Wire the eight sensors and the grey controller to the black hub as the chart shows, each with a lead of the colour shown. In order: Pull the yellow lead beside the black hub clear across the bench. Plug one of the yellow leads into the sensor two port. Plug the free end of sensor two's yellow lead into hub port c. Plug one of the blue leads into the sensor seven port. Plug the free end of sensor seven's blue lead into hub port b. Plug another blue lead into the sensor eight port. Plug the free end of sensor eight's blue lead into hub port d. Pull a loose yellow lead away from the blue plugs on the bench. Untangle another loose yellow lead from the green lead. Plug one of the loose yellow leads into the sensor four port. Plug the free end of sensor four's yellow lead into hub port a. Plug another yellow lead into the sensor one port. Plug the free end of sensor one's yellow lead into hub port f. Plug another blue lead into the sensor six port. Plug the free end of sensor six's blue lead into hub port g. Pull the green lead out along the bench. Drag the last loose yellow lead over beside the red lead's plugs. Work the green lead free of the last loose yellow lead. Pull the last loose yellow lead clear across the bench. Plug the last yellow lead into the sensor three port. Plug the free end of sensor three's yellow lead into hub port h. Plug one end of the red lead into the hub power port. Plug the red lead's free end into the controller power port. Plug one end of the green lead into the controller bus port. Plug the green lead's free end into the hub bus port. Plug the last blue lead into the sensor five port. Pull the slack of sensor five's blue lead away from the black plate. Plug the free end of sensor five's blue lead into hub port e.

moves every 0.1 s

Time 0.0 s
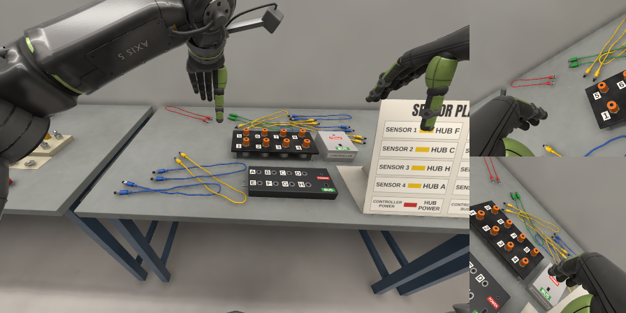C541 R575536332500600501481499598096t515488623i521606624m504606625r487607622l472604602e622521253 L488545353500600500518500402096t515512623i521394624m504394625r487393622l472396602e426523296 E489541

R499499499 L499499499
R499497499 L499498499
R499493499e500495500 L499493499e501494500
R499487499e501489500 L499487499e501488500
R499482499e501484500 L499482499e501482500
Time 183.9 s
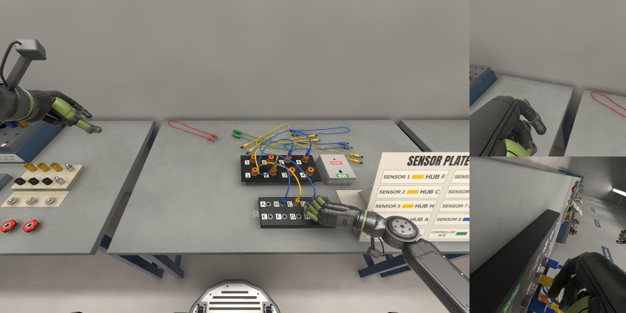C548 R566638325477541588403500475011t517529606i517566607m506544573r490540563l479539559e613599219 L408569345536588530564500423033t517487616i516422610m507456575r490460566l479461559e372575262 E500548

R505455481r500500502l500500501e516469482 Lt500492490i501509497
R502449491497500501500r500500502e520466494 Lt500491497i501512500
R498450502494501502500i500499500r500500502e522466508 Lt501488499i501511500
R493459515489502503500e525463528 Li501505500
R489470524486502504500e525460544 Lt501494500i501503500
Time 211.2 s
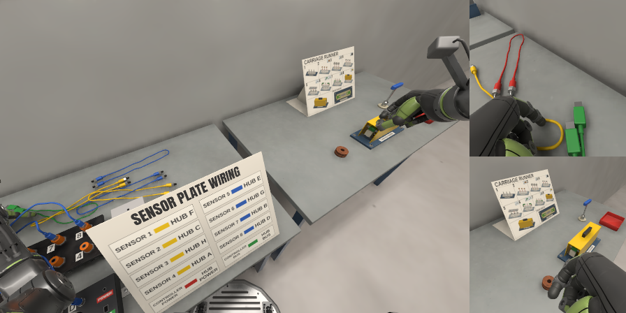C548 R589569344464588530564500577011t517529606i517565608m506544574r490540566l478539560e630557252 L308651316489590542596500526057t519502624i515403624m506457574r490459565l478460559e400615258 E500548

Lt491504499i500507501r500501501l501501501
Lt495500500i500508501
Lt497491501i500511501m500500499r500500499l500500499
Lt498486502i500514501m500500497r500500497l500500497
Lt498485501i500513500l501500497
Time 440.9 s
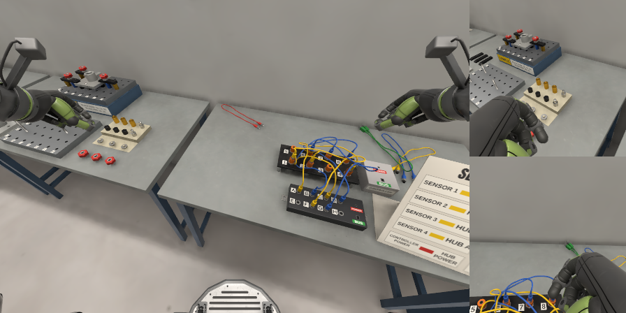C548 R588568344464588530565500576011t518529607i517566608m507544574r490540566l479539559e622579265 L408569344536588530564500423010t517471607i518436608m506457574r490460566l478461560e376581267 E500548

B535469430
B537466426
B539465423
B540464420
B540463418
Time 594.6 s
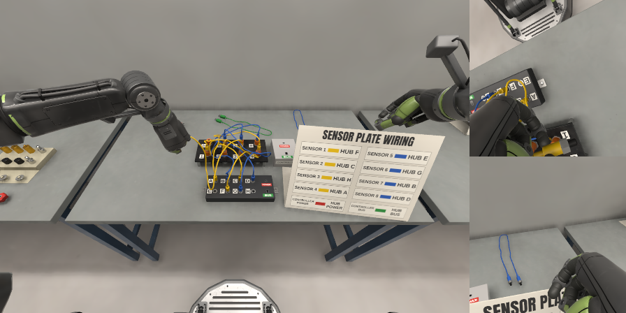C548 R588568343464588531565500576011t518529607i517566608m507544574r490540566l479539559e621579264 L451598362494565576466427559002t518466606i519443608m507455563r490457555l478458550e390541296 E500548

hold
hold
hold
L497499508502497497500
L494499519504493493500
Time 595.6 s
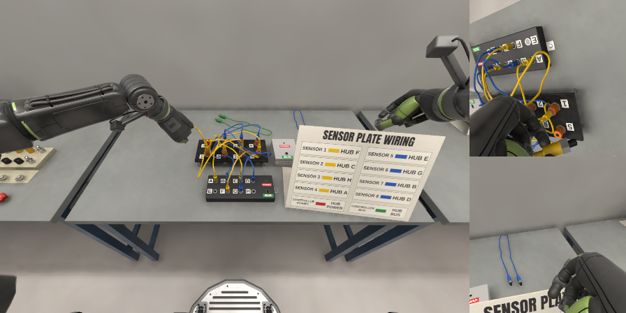C548 R588568343464588530565500576011t518529607i517566608m507544574r490540566l479539559e622579264 L452599374488557581439431539002t518466606i519443608m507455563r490457555l478458550e390546296 E500548

L530506485507488488500t499494497i501507497
L532506483507488488500t500494497l501500500e504506504
L533506482507488488500
L533506482507488489500
L532507482507488489500
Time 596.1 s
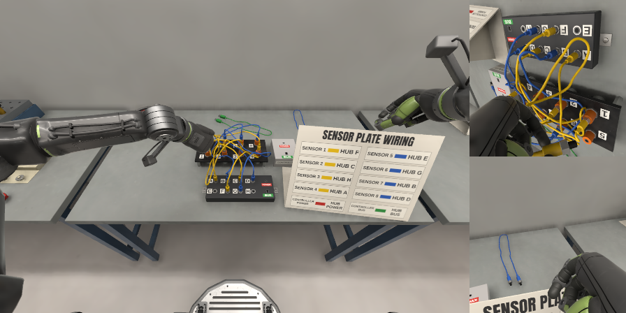C548 R588568343464588530565500576011t518529607i517566608m507544574r490540566l479539559e621579264 L469602366480550585419443514002t517466606i518443608m507455563r490456555l478458551e393552299 E500548

L533506482507488488500
L533506482507487488500
L533506482507487488500
L533506482507488488500i502508496
L532506483508488488500i502507496
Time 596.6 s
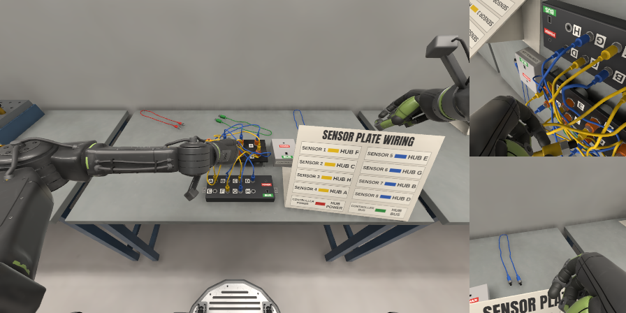C548 R588568343464588530565500576011t518529607i517566608m507544574r490540566l479539559e621579264 L487606356471545585408463488002t517466606i519443608m507455563r490456555l478458551e405567305 E500548

L532506483508487489500i501507496
L532505482507487489500t501493496i501508495
L533506482507488488500t501494496i501507496e542526505
L533508483507488488500t501494497
L531512483507488489500
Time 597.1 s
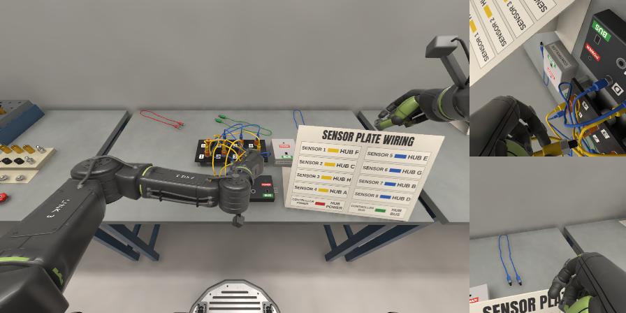C548 R588568343464588530565500576011t518529607i517566608m507544574r490540566l479539559e621579264 L505610347460542582408487462002t518466606i519443608m507455563r490456555l478458551e427583308 E500548

L526523485506490491500
L521533488505493493500
L511533493503496496500
L502527496e507511494
L498515499
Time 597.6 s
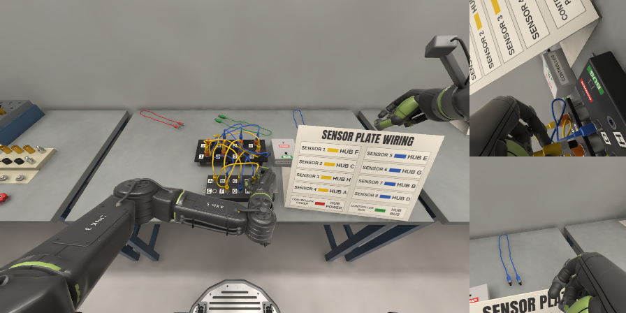C548 R588568343464588531565500576011t518529607i517566608m507544574r490540566l479539559e621579265 L514625342455541579413500450002t518466606i519443608m507455563r490456555l478458551e439595303 E500548

hold
L499499499
hold
L500501499
L503511500
L505520500
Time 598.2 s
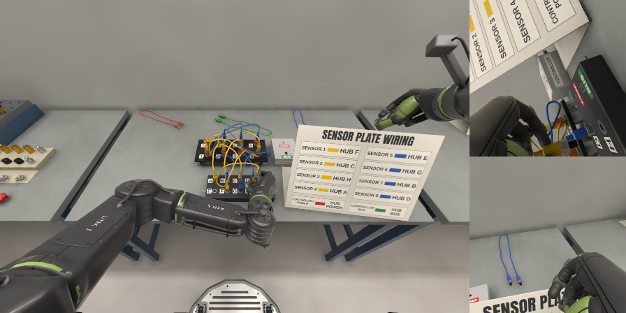C548 R588568343464588531565500576011t518529607i517566608m507544574r490540566l479539559e621578265 L514629343455541579413500451002t518466606i519443608m507455563r490456555l478458551e440596302 E500548

L503519499
L500512499
L499505499
hold
hold
hold
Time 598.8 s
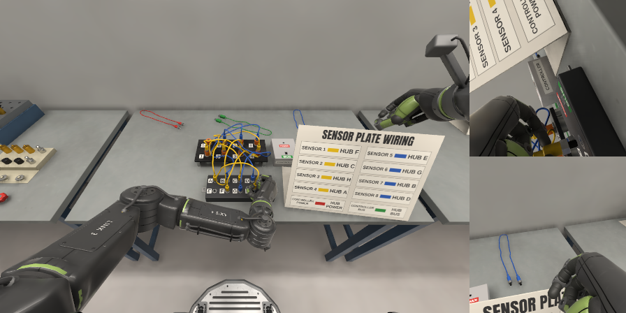C548 R588568343464588531565500576011t518529607i517566608m507544574r490540566l479539559e621578265 L515635343455541579413500451002t518466606i519443608m507455563r490456555l478458551e441599300 E500548

L498500499
L498501499
L498502499
L499503499
L499504499
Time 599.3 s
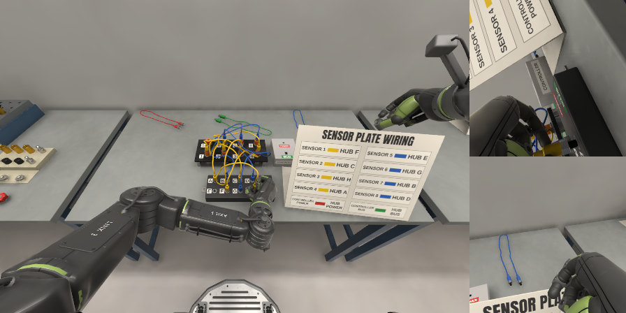C548 R588568343464588531565500576011t518529607i517566608m507544574r490540566l479539559e621578265 L515636343455541579413500451002t518466606i519443608m507455563r490456555l478458551e441599300 E500548

L499504499
L499503499
Lt502492496i501508496
L499501499500500500500t502491495i501509495
Lt502489494i501511494
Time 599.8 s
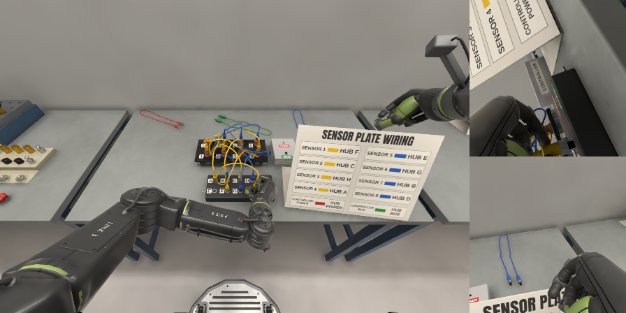C548 R588568344464588531565500576011t518529607i517566608m507544574r490540566l479539559e621578265 L515637343455541579413500450002t517466606i518443608m507455563r490456555l478458551e441600300 E500548

Lt503486492i503514492r500500501
L496501498t504479486i505520486
L494501497t504478486
Lt504477485i505521485
L497503498
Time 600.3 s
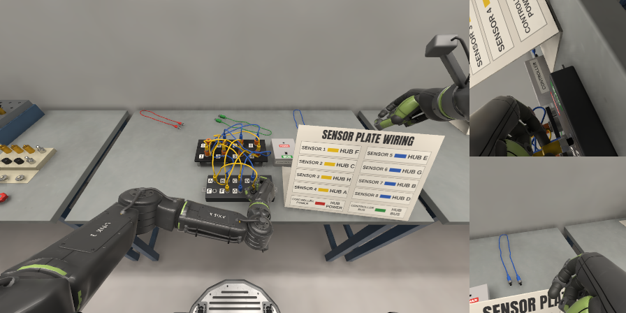C548 R588568344464588530565500576011t518529607i517566608m507544574r490540566l479539559e621578265 L514637342455541579413500451001t519465606i518443608m507455563r490457556l478458551e440600300 E500548

L498506498i505522485
L498509498
L498511498
L498512498e502501499
L497511498
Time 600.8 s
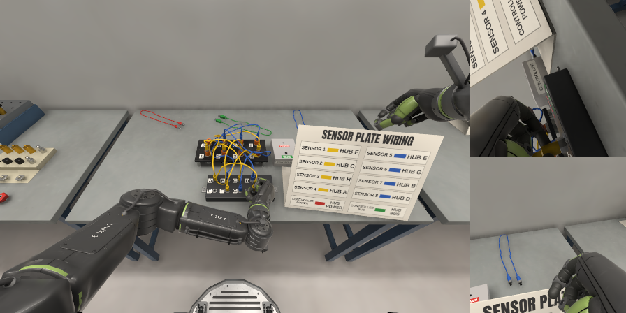C548 R588568344464588531565500576011t518529607i517566608m507544574r490540566l479539559e621579265 L514639343455540580413501451001t517465606i518443608m507455563r490457556l478458551e441601300 E500548

L497510498t503478486i505522484r500500499
hold
hold
hold
L497505498t503488494i503513493
L497501499t501500500i500501500
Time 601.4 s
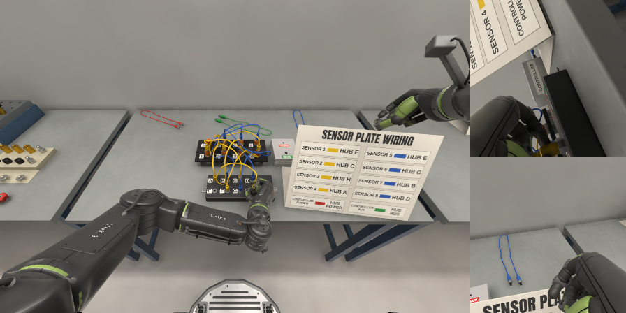C548 R588568344464588531565500576011t518529607i517566608m507544574r490540566l479539559e621579265 L514640343455541580413501451001t516465606i518443608m507455563r490457556l478458551e441600299 E500548

L497501499t500502500i500498500
L497501499t500505501i500496500
Lt500507501i499493499m500501503r500501502l500501501
Lt501506501i499493499m500501507r500504504l501503503
Lt501502500i499496499m500502507r500501505l501502505
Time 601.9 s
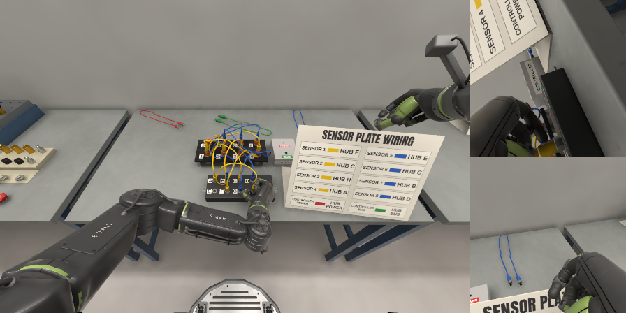C548 R588568343464588531565500576011t518529607i517566608m507544574r490540566l479539559e621578265 L514640342455541579413500451012t516473607i517434608m507456568r490459559l479460553e441600299 E500548

Lt501499500i500499500m500500506r500501503
L501497497t500506500i499494500m500500505r500499504l500500502
L505490489t499514505i498483507l500500502
L509481481t498518513i498481516r500500503
L511467480t499517515l500500502
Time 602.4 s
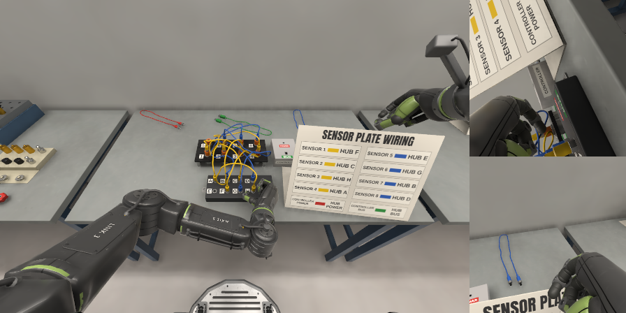C548 R588568343464588530565500576011t518529607i517566608m507544574r490540566l479539559e621578264 L517635337455541579413500451037t516488616i515414621m507457574r490459564l479461557e442601299 E500548

L509455483i500496507r500500502l500500502e512488508
L502450489499499499500i500497502r500500502e507484511
L493450495498498497500r500501501e499484511
L478458503495496493500t499501501r500501501l501500501e483488509
L465468509492494489500e467493504
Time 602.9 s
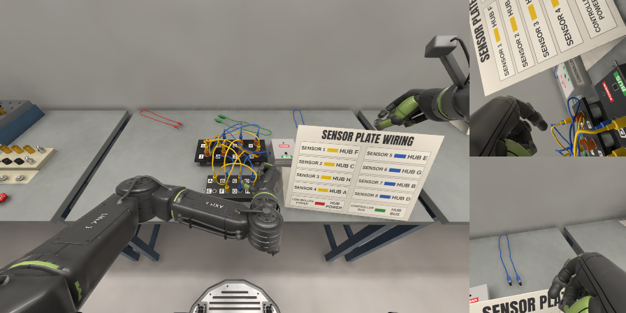C548 R587568343464588530565500576011t518529607i517566608m507544574r490540566l479539559e621578265 L512611334456549575415504447047t515496624i515410624m507457574r490460566l479461559e441594304 E500548

L457478511491494487500e458495499
L455485512490494486500
L455489513490493487500
L456492512490493487500
L456495512490493486500
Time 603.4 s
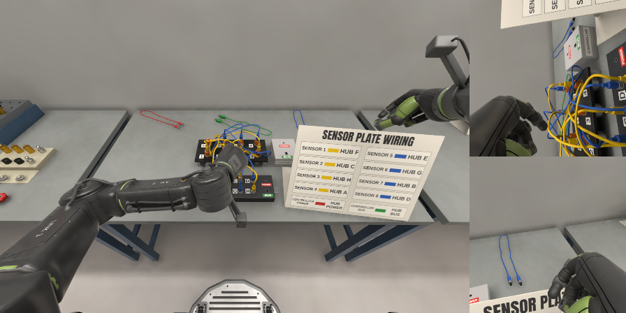C548 R588568343464588531565500576011t518529607i517566608m507544574r490540566l479539559e621579264 L489605341464573558424513436048t515496624i515410624m507457574r490460566l479461560e417592300 E500548

L455496513490493486500e453493480
L455497513490494487500e454489479
L455498513490494487500e457488476
L454498513490493486500
L454498513490493486500
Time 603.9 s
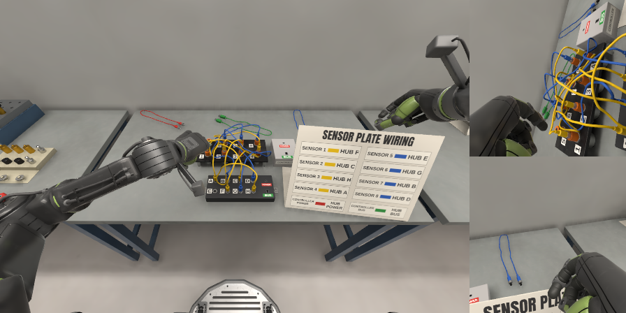C548 R588568343464588531565500576011t518529607i517566608m507544574r490540566l479539559e621579264 L465605348479590538437518424048t515496624i515410624m507457574r490460566l479461560e392587287 E500548

L454499512490494487500
L454498513490494487500
L454498513490493486500
L454498513490493486500
L455499512490494486500
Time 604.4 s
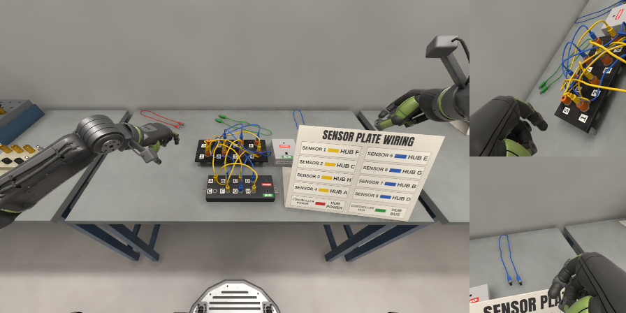C548 R588568343464588531565500576011t518529607i517566608m507544574r490540566l479539559e622579264 L441605355500598519451516414048t515496624i515410624m507457574r490460566l479461560e378578273 E500548

L457499512491494487500
L464499509492495489500
L474499506494496492500
L487499503
hold
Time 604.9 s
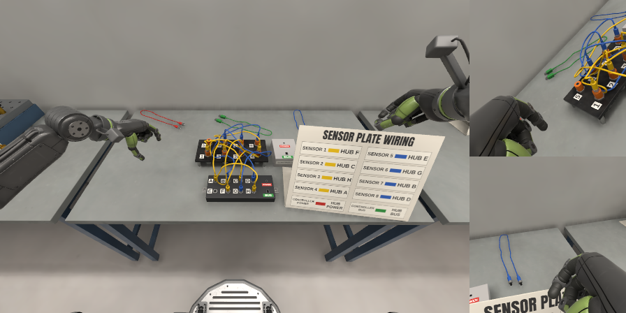C548 R588568343464588530565500576011t518529607i517566608m507544574r490540566l479539559e622579264 L428605358514599509459514410048t515496624i515410624m507457574r490460566l479461560e374574268 E500548

L501499499500500500500
hold
hold
hold
B506503496
B516509489
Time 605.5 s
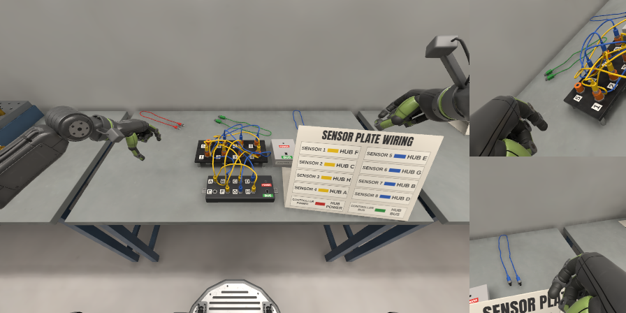C548 R588568344464588531565500576011t518529607i517566608m507544574r490540566l479539559e621579266 L428604359514599509459514410048t515496624i515410624m507457574r490460566l479461560e373575268 E500548

B527515481
B536521475
B544525470
L498502502 B550528466
B554529463
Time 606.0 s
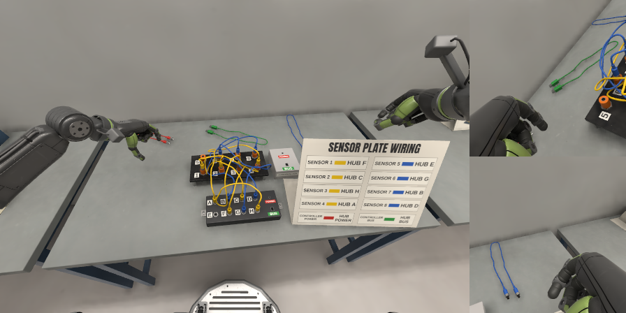C548 R588568344464588531565500576011t518529607i517566608m507544574r490540566l479539559e623579264 L428605359514599509459514410048t515496624i515410624m507457574r490460566l479461560e375575264 E500548

B554529462
B552528464
B548526467
B541523472
B532518478
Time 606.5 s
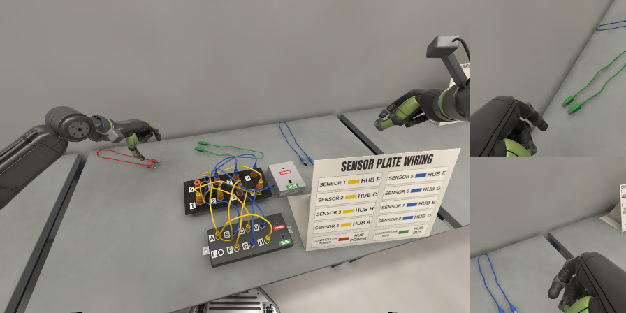C548 R588568343464588530565500576011t518529607i517566608m507544574r490540566l479539559e623578262 L428605358514599508459513410048t515496624i515410624m507457574r490460566l479461560e375574264 E500548

B522513484
B512507492
hold
hold
hold
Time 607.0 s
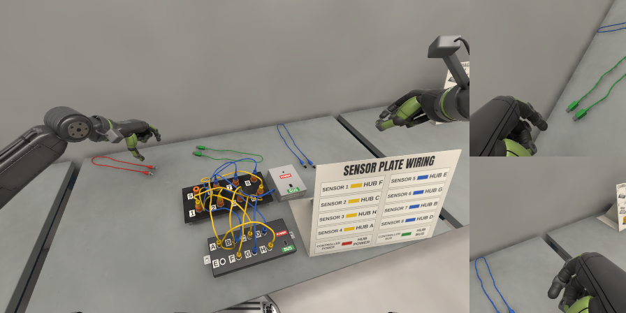C548 R588568343464588531565500576011t518529607i517566608m507544574r490540566l479539559e622579264 L428604358514599509459514410048t515496624i515410624m507457574r490460566l479461560e373574268 E500548

hold
hold
hold
hold
hold
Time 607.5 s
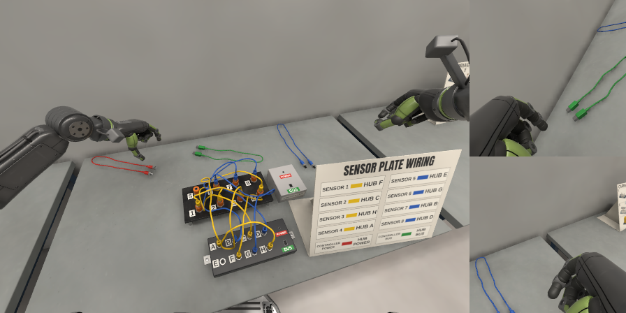C548 R588568343464588530565500576011t518529607i517566608m507544574r490540566l479539559e622579264 L428605358514599508459513410048t515496624i515410624m507457574r490460566l479461560e374575268 E500548

hold
L498500499
L490507503498499497500
L480514506495497494500
L471521509494496492500
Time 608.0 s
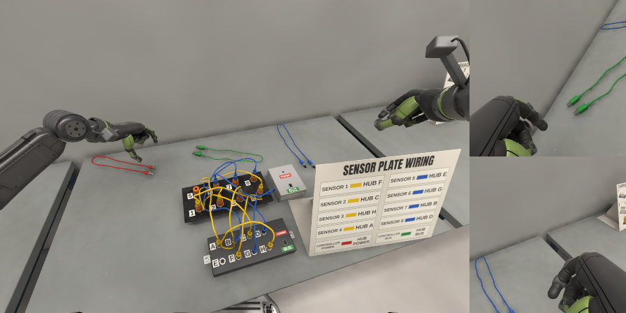C548 R588568344464588530565500576011t518529607i517566608m507544574r490540566l479539559e622579264 L422609360520598504462511408048t515496624i515410624m507457574r490460566l479461560e374575267 E500548

L466525510493495490500
L464526511492495489500
L464526511492495490500
L465527511493495490500
L466527510493495491500
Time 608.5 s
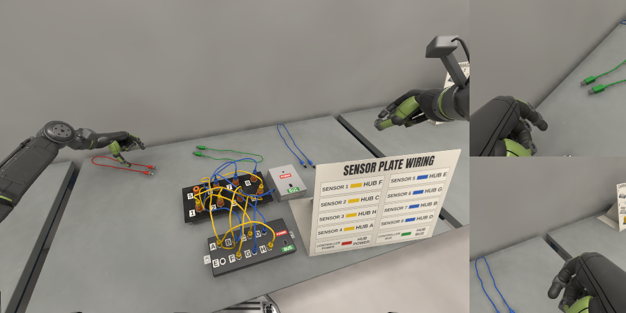C548 R588568343464588531565500576011t518529607i517566608m507544574r490540566l479539559e622579264 L403624367539592493472504404048t515496624i515410624m507457574r490460566l479461560e378581271 E500548

L474532507494496493500
L484535505496497495500
L494531501498498497500
L501523499
L502512498
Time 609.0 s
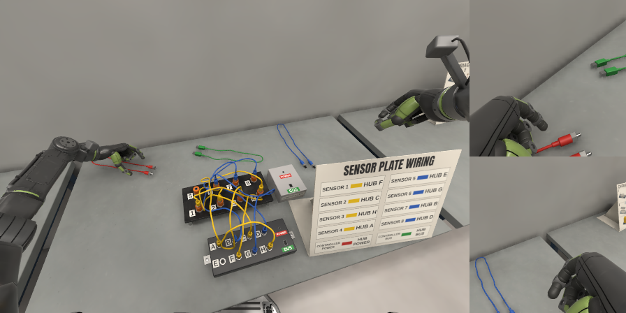C548 R588568343464588531565500576011t518529607i517566608m507544574r490540566l479539559e622579264 L399640368546588489476500403048t515496624i515410624m507457574r490460566l479461560e386587278 E500548

L501503498
hold
hold
L501502491
L502507483499499500500
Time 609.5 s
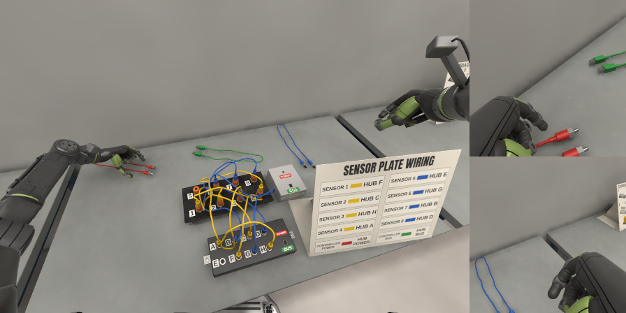C548 R588568343464588530565500576011t518529607i517566608m507544574r490540566l479539559e622579264 L399642366546588489476500403048t515496624i515410624m507457574r490460566l479461560e385588276 E500548

L501514481
L501518484500499500500
L501515491
L500508498
L501503505
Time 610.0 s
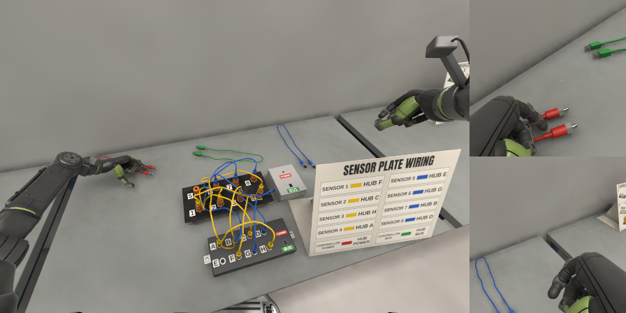C548 R588568344464588530565500576011t518529607i517566608m507544574r490540566l479539559e622579264 L399649361546588489478500402048t515496624i515410624m507457574r490460566l479461560e384591271 E500548

L503500509
L503499511
L503499510
L503499506
hold
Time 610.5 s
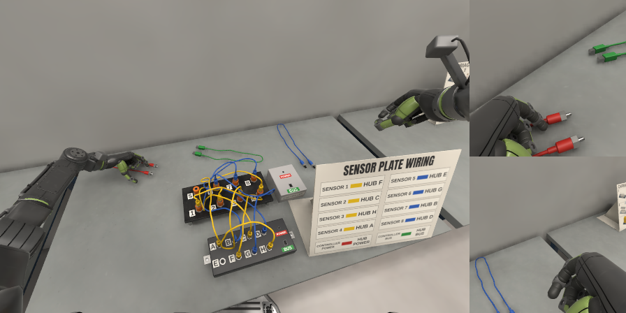C548 R588568343464588530565500576011t518529607i517566608m507544574r490540566l479539559e622579264 L400649366546588489478500403048t515496624i515410624m507457574r490460566l479461560e387591277 E500548

L501498493
L503498486e488498484
L508498488
L511498495
L510499504
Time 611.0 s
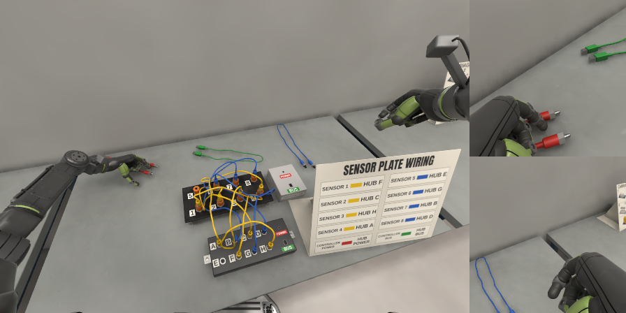C548 R588568343464588531565500576011t518529607i517566608m507544574r490540566l479539559e622579264 L404649363546588489478500403048t515496624i515410624m507457574r490460566l479461560e384591272 E500548

L506499510
L504499513
L502498511
L501497503
L499496495
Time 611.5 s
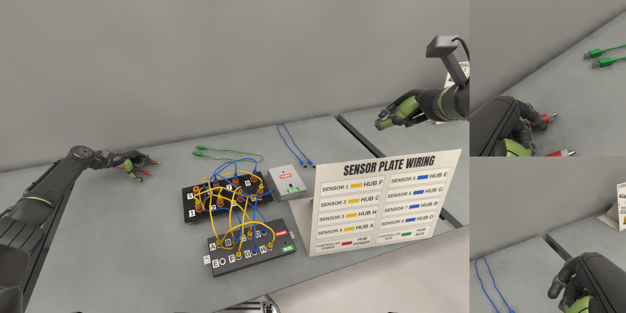C548 R588568343464588530565500576011t518529607i517566608m507544574r490540566l479539559e622579264 L405648367546588489478499403048t515496624i515410624m507457574r490460566l479461560e387591277 E500548

L499497494
hold
L500499499
hold
Lt501498498i500503496
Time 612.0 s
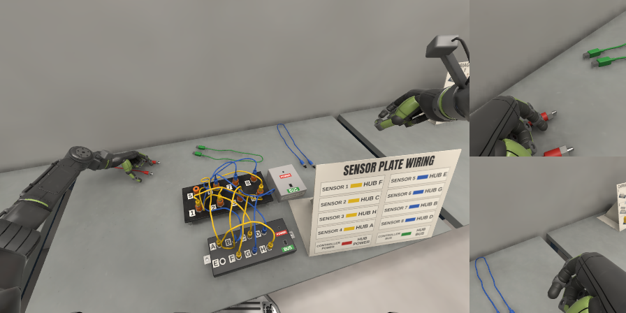C548 R588568343464588530565500576011t518529607i517566608m507544574r490540566l479539559e622579264 L405648366546588489478500403048t515496624i515410624m507457574r490460566l479461560e386591276 E500548

L499500499500501500500t502492492i501512483
L498501500500502500500t501488483i501511484
L499501500t500490485i501509489
Lt500491491i501510498
Lt501491497i501505500
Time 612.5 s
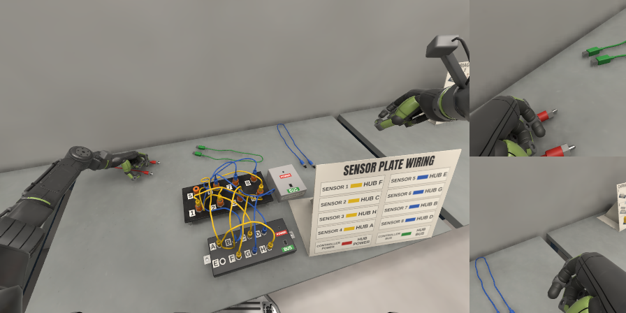C548 R588568343464588530565500576011t518529607i517566608m507544574r490540566l479539559e622579264 L404649367546588488476500403023t516481607i517429608m507457574r490460566l479461560e387591277 E500548

Lt501495499i501505500
Li500503500
Li500503500
Lt500498500
Lt500496500
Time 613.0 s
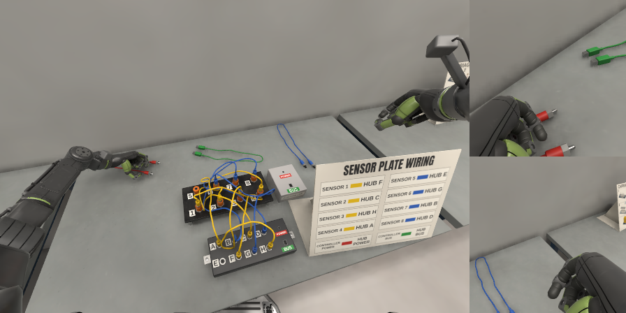C548 R588568343464588530565500576011t518529607i517566608m507544574r490540566l479539559e622579264 L404649367546588488476500403016t517476606i517433608m507457574r490460566l479461560e387591277 E500548

Lt500498499i501504498r500500499
Lt500498500i500501500r499500500
L501500499t500498499i500503499r500500499l500500499
L501501499t500500501i500498501r500500501l499500500
L502502498r500500501l500500501
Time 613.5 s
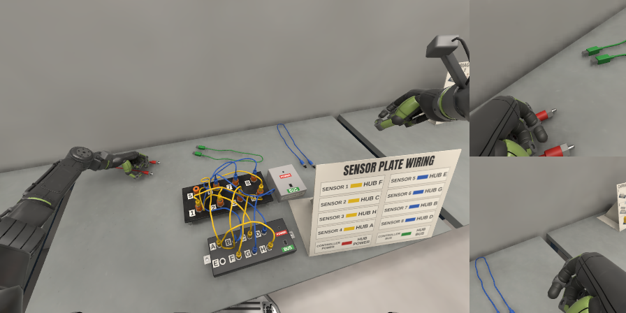C548 R588568343464588531565500576011t518529607i517566608m507544574r490540566l479539559e622579264 L405649367546588488476500403012t517473606i518434607m507457574r490460566l478461559e387591277 E500548

L502502498t500501501r500500501l500500501
hold
Lr500500499
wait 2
L500500499501500500500
L500502499
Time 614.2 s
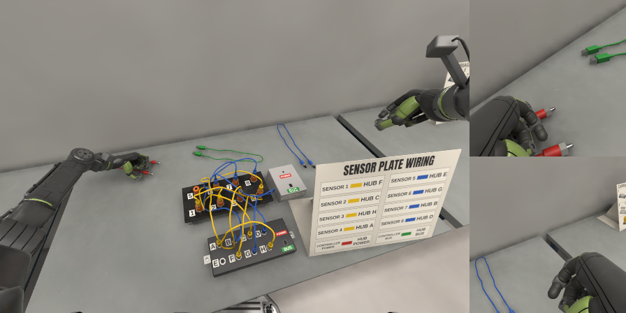C548 R588568343464588531565500576011t518529607i517566608m507544574r490540566l479539559e622579264 L405650366546588489476500403014t517473607i518433608m507457574r490460566l478461560e388592277 E500548

L501504499
L500504499
L500504499
L500504499
L500505499
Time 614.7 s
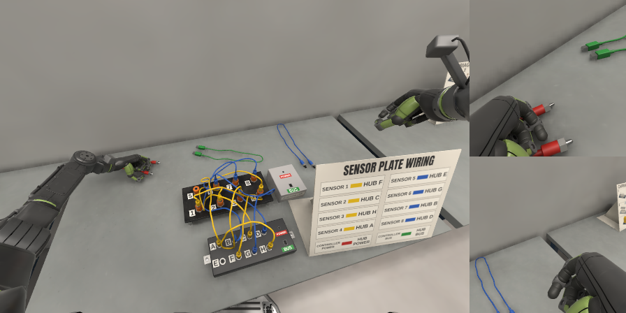C548 R588568343464588531565500576011t518529607i517566608m507544574r490540566l479539559e622579264 L405653366546588489476500403014t517473607i518433608m507457574r490460566l478461560e389593277 E500548

L500504499
L501504499
L500499499m499500501
Li499500500
hold
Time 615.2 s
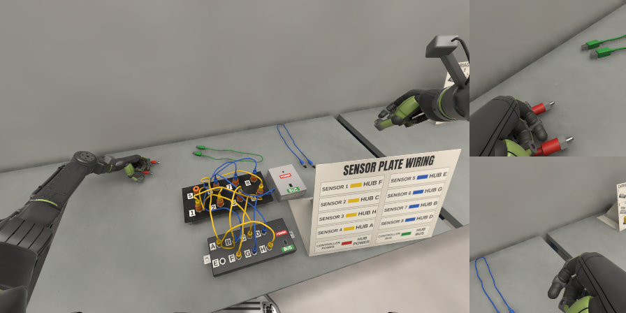C548 R588568344464588530565500576011t518529607i517566608m507544574r490540566l479539559e622579264 L405654367546588489476500403013t517473607i517433608m506457574r490460566l478461560e389593278 E500548

hold
hold
hold
Lt500495500i501505500
L501499499
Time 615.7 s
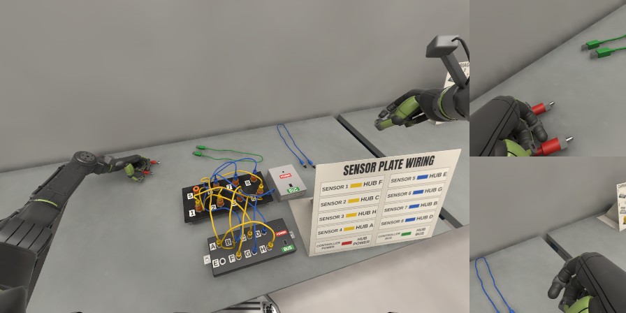C548 R588568343464588531565500576011t518529607i517566608m507544574r490540566l479539559e622579264 L405654366546588489476500403010t517471607i518435608m506457574r490460566l478461560e389593278 E500548

Li501505500
L500500499t500498500i500505500
Li500505500
Lt500498500i499500500
Lt500497500i500498500
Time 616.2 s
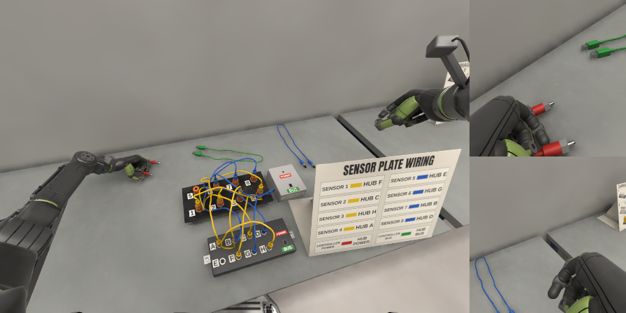C548 R588568343464588531565500576011t518529607i517566608m507544574r490540566l479539559e622579264 L405654367546588489476500403004t518467607i518440608m506457574r490460566l478461560e389593278 E500548

hold
Lt500500499i501504499m500500499l500500499
Lt500498498i501506498m501500497r500500498l501500497
Lt500496497i501508497r500500497
Lt500497498i500505498m500500497r500500497l501499497
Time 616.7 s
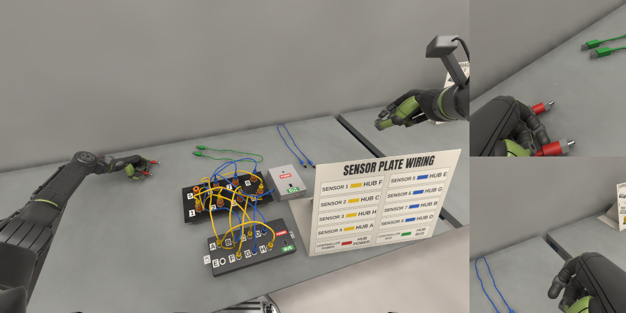C548 R588568343464588530565500576011t518529607i517566608m507544574r490540566l479539559e622579264 L405654366546588489476500403002t518467606i519442607m507457572r490460564l479461557e389593278 E500548

Lt500498499i500502499m500500497r500500497
L500500499m500500497r500500497l500500498
Lm500500497l500500498
Lr500499498
Lt500498499i501504499m500499498l500499498
L500498499t500496498i501505498m500499498r500499499
